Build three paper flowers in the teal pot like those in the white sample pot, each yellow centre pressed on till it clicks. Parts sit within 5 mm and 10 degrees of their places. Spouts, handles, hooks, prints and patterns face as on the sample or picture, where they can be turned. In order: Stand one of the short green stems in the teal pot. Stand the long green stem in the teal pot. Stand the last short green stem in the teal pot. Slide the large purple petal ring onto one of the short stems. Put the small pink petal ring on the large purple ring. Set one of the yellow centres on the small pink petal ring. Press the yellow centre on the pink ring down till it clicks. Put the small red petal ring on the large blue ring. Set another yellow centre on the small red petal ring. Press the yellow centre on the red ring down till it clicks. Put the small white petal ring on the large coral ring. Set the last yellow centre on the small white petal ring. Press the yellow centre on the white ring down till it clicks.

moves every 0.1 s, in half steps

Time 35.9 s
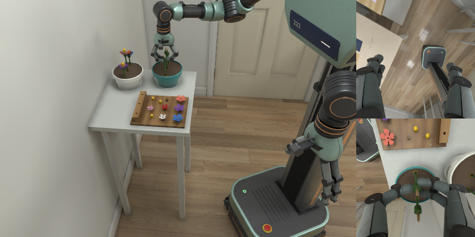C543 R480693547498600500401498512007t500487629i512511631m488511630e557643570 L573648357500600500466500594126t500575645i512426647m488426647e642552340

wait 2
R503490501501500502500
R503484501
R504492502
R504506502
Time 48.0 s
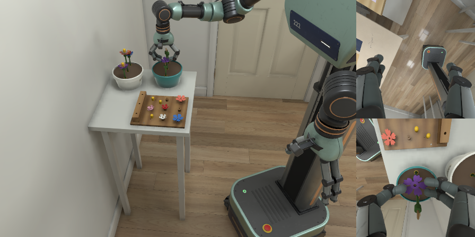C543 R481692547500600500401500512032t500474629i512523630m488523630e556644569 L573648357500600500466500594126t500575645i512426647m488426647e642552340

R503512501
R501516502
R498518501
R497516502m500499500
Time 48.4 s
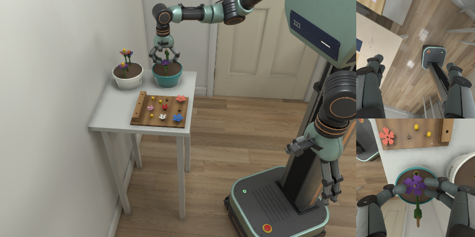C543 R480696547500600500401500512032t500474629i512523630m488523630e557645568 L573648357500600500466500594126t500575645i512426647m488426647e642552340

R497510502500498500500t500499500i500501500m500501500
Rt500497500i500504500m500504500
Rt500495500i500506500m500506500
hold
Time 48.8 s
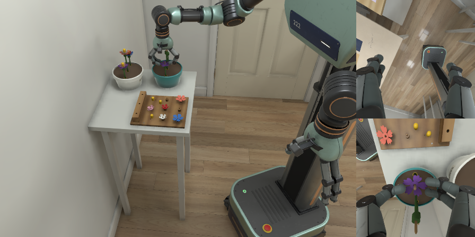C543 R480697547500600500401500511037t500472629i512526630m488526630e556645567 L573648357500600500466500594126t500575645i512426647m488426647e642552340

hold
hold
hold
hold
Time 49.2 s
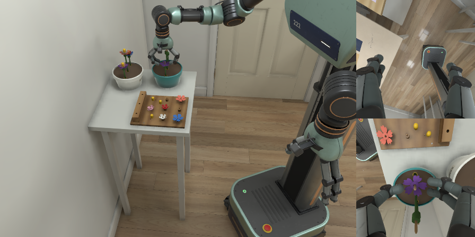C543 R480697547500600500401500511043t500469629i512529630m488529630e556645567 L573648357500600500466500594126t500575645i512426647m488426647e642552340

hold
hold
R503482501
R503468501500498500500t500504500i500496500m500496500
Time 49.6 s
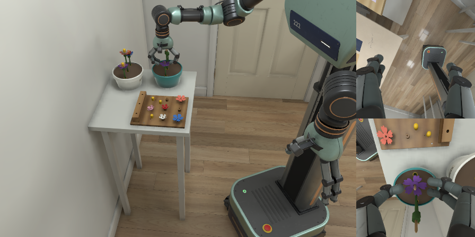C543 R480696547500600500401500511043t500469629i512529630m488529630e556645567 L573648357500600500466500594126t500575645i512426647m488426647e642552340

R501470497500480500500t500507498i500496499m500497499
R501478490499460498500t500504500i500497500m500497500
R501486478500448496500t500505499i500496499m500496499
R501492468499442494500t500511496i500491497m500491497
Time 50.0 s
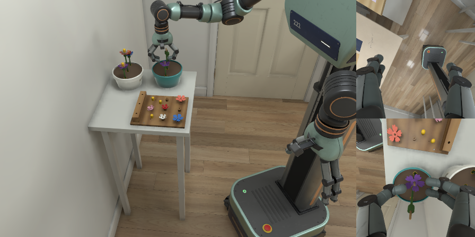C543 R480691545502600500401502487034t500475629i512526630m488526630e555645566 L573648357500600500466500594126t500575645i512426647m488426647e642552340

R501496460499440494500t500501500i500498500m500498500
R501500452498442497500t500496502i500502502m500502502
R502504442498442497500t500493503i500505502
R503508437497440495500i500503501m500503501
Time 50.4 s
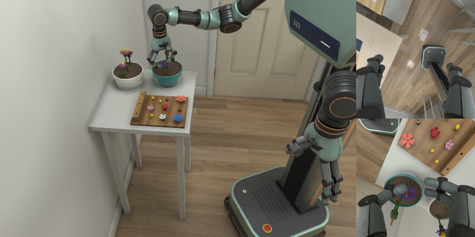C543 R479692535505600500416504446032t500475629i512524631m488524630e552649556 L573648357500600500466500594126t500575645i512426647m488426647e642552340

R501512433497440495500
R500516432497440495500
R500520432495442496500
R499522434495442496500
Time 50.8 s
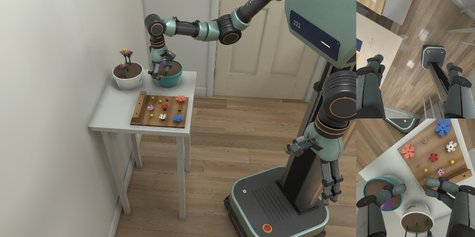C543 R479695520509600500446505416034t500474630i512525631m488525631e549653541 L573648357500600500466500594126t500575645i512426647m488426647e642552340

R500526439495442496500
R500528443492442495500
R500534448492440495500
R500536455492442495500
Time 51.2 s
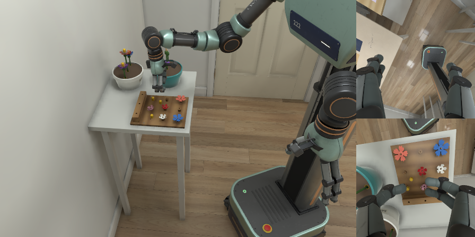C543 R479702508512599500487502401034t500474630i512525631m488525630e548655529 L573648357500600500466500594126t500575645i512426647m488426647e642552340

R500538467492444495500
R501536478493448497500
R503530489494460499500
R502520496494472499500
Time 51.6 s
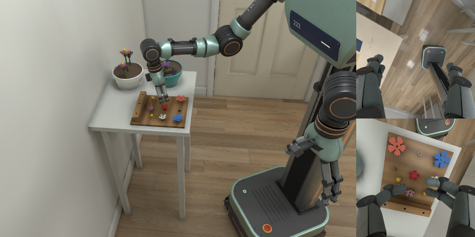C543 R479710502515599501523497403034t500474630i512525631m488525630e547655523 L573648356500600500466500594126t500575645i512426647m488426647e642552340

R501510502497486499500
hold
R501498502
hold
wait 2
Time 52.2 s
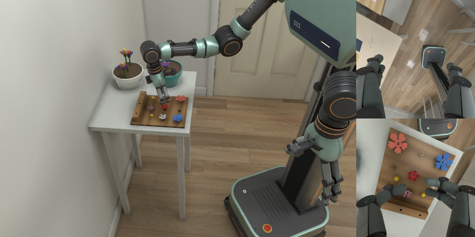C543 R479711502515599501529496404034t500474630i512525631m488525630e547654523 L573648357500600500466500594126t500575645i512426647m488426647e642552340

R502498503
hold
hold
hold
B504502497
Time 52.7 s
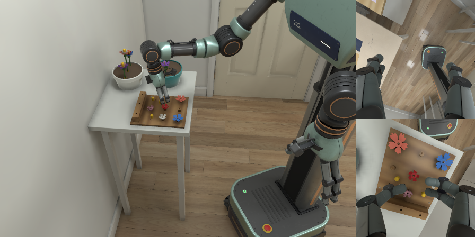C543 R479711502515599501529496404034t500474630i512525631m488525630e547654523 L573648357500600500466500594126t500575645i512426647m488426647e642552340

B514508487
B529515475
B540521465
R491504494 B547525460
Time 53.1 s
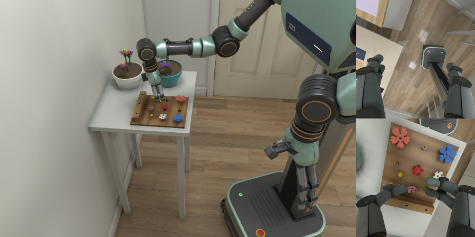C543 R473711504515599499522496402034t500474630i512525631m488525630e542654519 L556647352500600500473500596126t500575645i512426647m488426647e625552331

B545524461
B537519468
B522512480
hold
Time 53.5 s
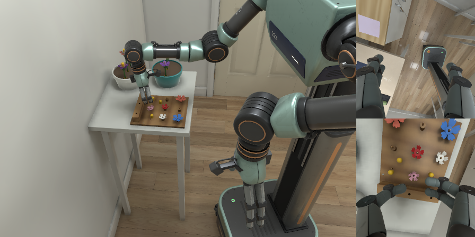C543 R463712504516599499514496401034t500474630i512525631m488525630e535655515 L532649345501600501481500598126t500575645i512426647m488426647e600552319

hold
hold
hold
hold
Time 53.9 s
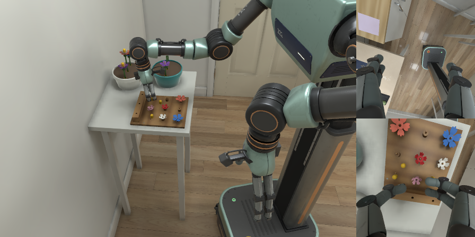C543 R466711506515599498514496401034t500474630i512525631m488525630e536655515 L537647347500600500481500598126t500575645i512426647m488426647e601553319

hold
hold
hold
hold
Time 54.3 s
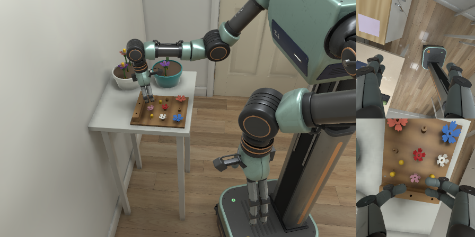C543 R464711505515599498514496401034t500474630i512525631m488525630e535654515 L535648346500600500481500598126t500575645i512426647m488426647e601552319

hold
R500510500500500496500
R494524499502500492500
R493536497503498486500
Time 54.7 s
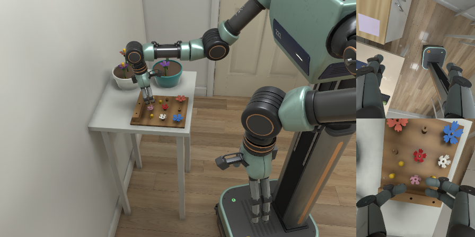C543 R464714505519598499514496401034t500474630i512525631m488525630e533653513 L535648346500600500481500598126t500575645i512426647m488426647e601552319

R498540497503498486500
R502536499502500492500
R504526502501500497500
R506514501
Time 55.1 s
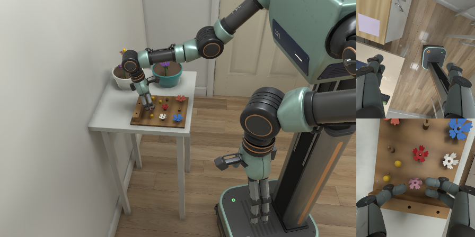C543 R464722505526597500514496401034t500474630i512525631m488525630e527649510 L535648346500600500481500598126t500575645i512426647m488426647e601552319

R503502501
hold
hold
hold
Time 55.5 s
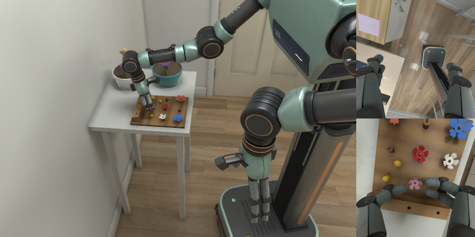C543 R464722504525597500514497401034t500474630i512525631m488525630e527649510 L535648346500600500481500598126t500575645i512426647m488426647e601552319

hold
hold
R502514503502500499500
R502528503
R501532502
